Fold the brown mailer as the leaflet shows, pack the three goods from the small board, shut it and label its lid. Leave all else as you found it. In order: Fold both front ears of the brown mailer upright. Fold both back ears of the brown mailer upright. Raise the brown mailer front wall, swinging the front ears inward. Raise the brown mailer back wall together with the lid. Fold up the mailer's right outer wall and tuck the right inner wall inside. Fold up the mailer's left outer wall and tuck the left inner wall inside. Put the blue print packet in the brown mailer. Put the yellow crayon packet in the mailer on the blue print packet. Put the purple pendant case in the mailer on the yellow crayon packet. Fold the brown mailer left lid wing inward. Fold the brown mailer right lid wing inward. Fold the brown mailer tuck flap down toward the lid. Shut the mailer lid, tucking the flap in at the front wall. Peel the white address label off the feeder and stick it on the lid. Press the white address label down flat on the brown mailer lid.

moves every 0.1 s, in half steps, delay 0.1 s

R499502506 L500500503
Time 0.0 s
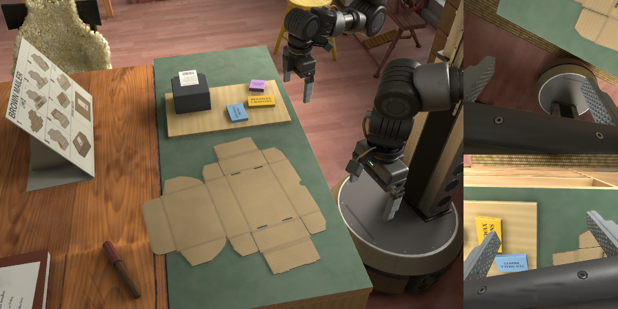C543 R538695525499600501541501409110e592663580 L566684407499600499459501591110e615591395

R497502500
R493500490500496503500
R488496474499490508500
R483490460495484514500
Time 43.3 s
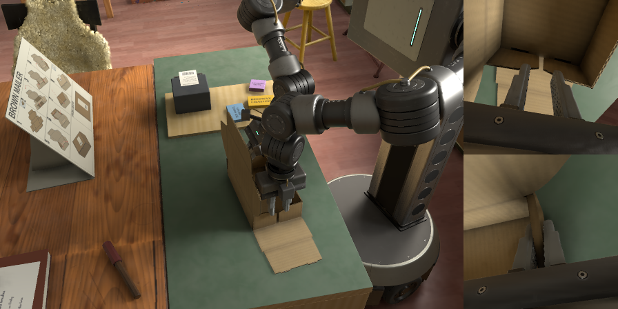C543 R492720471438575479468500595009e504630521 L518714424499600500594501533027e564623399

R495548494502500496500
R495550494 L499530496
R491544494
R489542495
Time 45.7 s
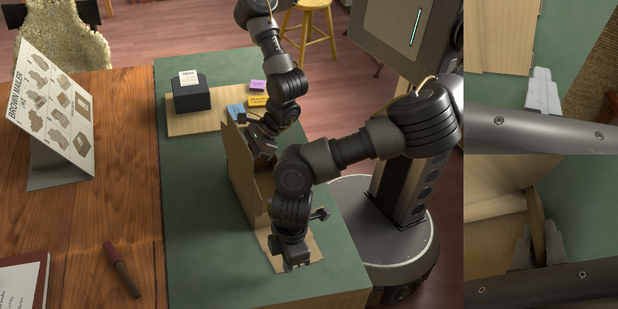C543 R493723471445581479466501594013e502630523 L521720385501600497525497403000e569625393

hold
hold
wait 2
L490512493
L488514491
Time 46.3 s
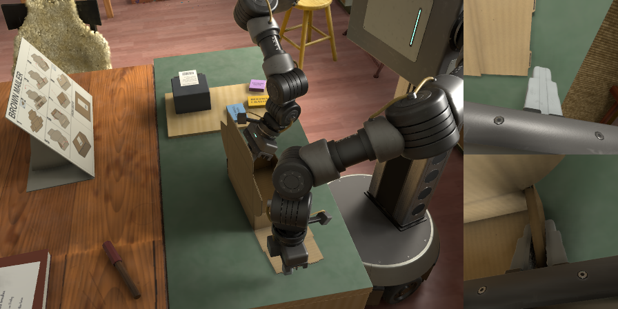C543 R493723471445581479466501594013e502630523 L520721385501600496522496403000e569625393

hold
R492508496501500502500 L491508494 B500500500
hold
hold
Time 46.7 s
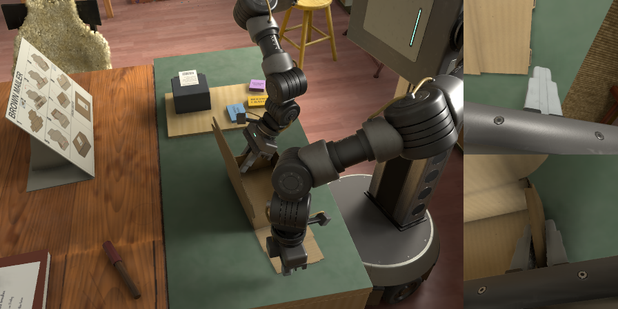C543 R494723471448583479465502594013e501630525 L520721385501600497522497402000e569626394

hold
R497508500498502507503
hold
hold
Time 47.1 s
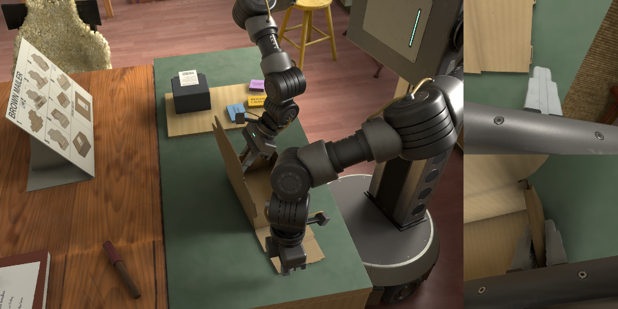C543 R493722471446582479466501594012e501630524 L520721385501600497522497402000e569625394

hold
hold
R490504497500500510500
R485498496499500516493
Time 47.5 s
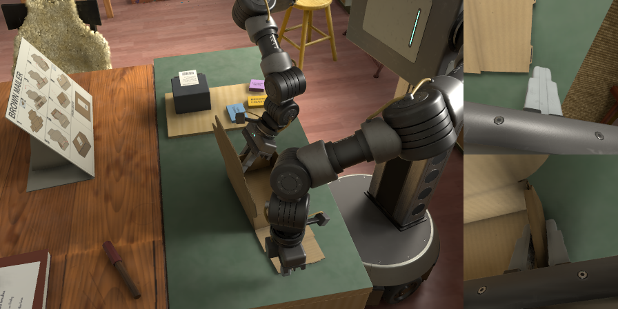C543 R493722471446582479466501594015e501630524 L519721385501600497522497402000e569625394

R486498495498500514500
R490502497
hold
R492510499
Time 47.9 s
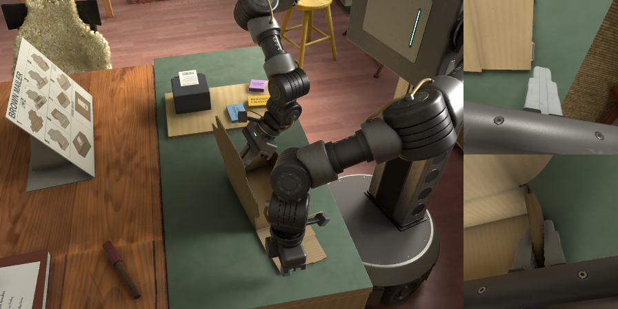C543 R492721470441578478465500594009e503629523 L520721385501600497522497402000e569625394

R493514500
R494520499
R494526499
R494532499500502503497
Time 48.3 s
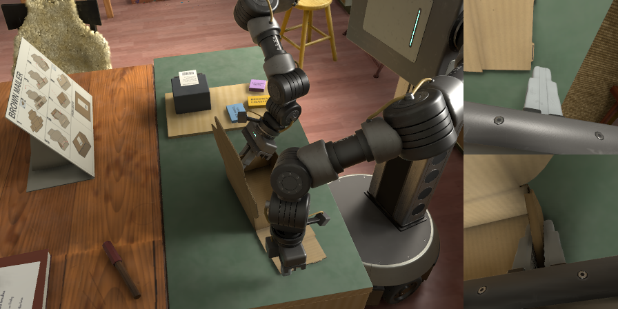C543 R492721470442578478465500594009e503630523 L520721385501600497522497402000e569625394

R494538499499502506507 L496508495
R496544498499502506500
R496552498
R494556499e513534488
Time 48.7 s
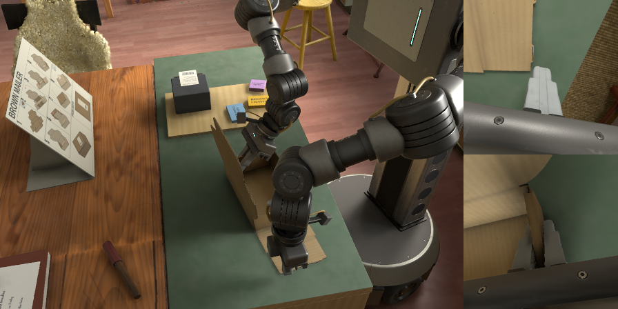C543 R492722470443579478465500594010e502630523 L520721385500600496522496402000e569625394

R494548499e510538493
R494538499e508534494
R493530498
R493524498
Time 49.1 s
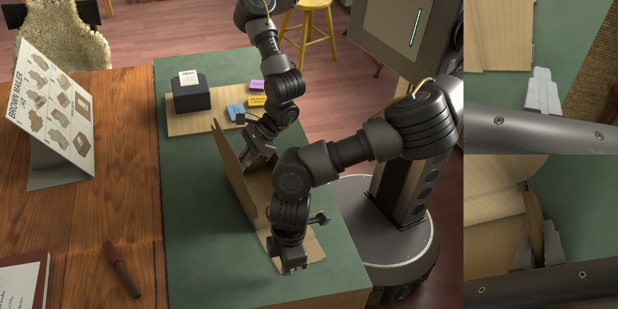C543 R492723470444580479465500594009e501633525 L520721385501600497522496402000e569625394

hold
hold
R493512498498500511510
R492502496497498510505
R492492496
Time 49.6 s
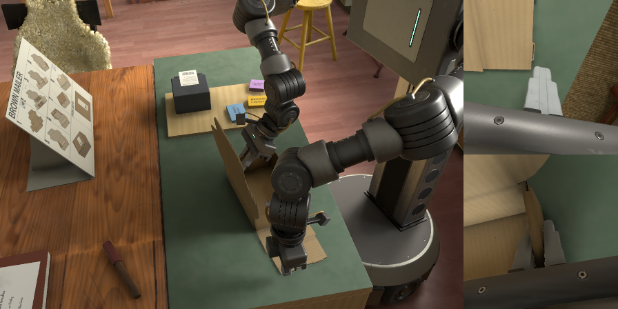C543 R492723470444580479464500593010e501633525 L520721385501600497522496402000e569625394

R492488499
R494492499
R494500499501502504497
R496504498500500503500 L495506496
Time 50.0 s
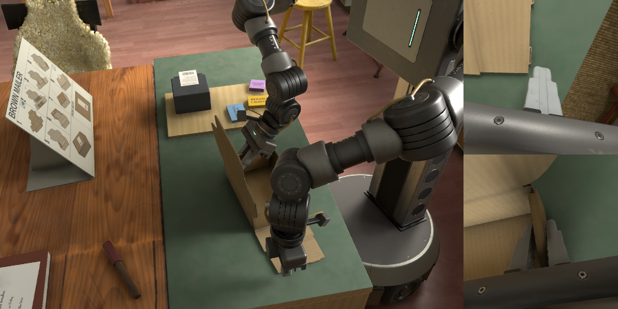C543 R492720470442578477464500593015e501631525 L520721385501600497522497402000e569625393

R496506498
hold
L494506499
hold
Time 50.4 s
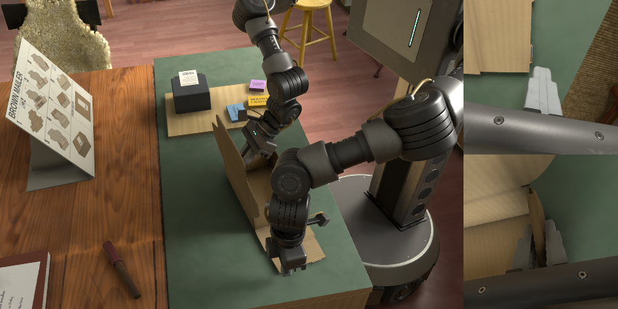C543 R491720470441577477464500593012e501631525 L520721384501600497522497402000e569625394

hold
R496506498
L495506496
hold
R497504500
R500504500
hold
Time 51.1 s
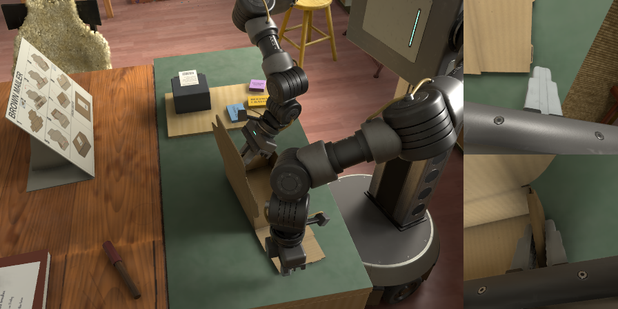C543 R491719470441577477464500593012e501631525 L519721385501600497522497402000e569625394

hold
hold
R496514498
R495520496
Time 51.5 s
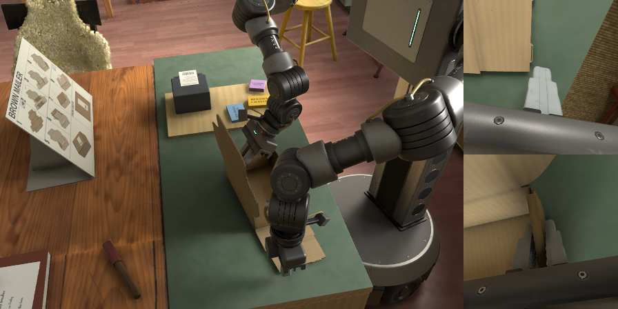C543 R492719470441577477464500593012e501631525 L520721385501600497522497402000e569625394

R495522496500502500500
R496520498
hold
R499518498500500503494
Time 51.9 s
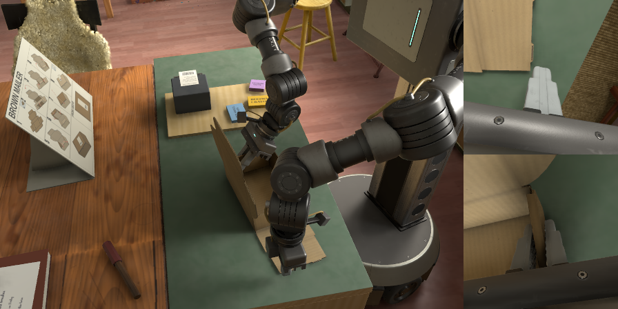C543 R491721470441578477464500593012e501633525 L520721385501600497522497402000e569625394

R499516498500500503494
R499516498501500504494
hold
R496516498
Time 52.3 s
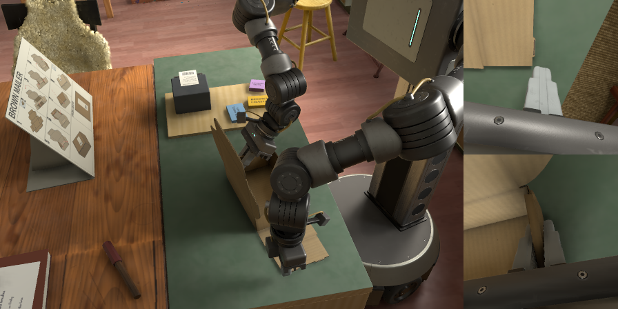C543 R491721470442578477464500593009e501633525 L520721385501600497522497402000e569625394

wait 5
R496526498
R496534498
R496544498
R497554500
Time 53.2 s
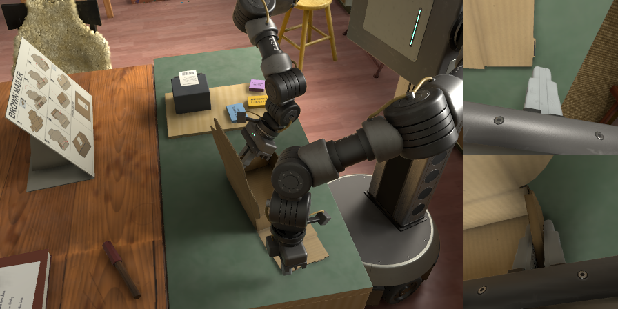C543 R491721470442578477463500593009e501633525 L520721385500600496522496402000e569625394

R497562500
R496566498501502504505 L491512492
R491510494502500499500 L488510494
hold
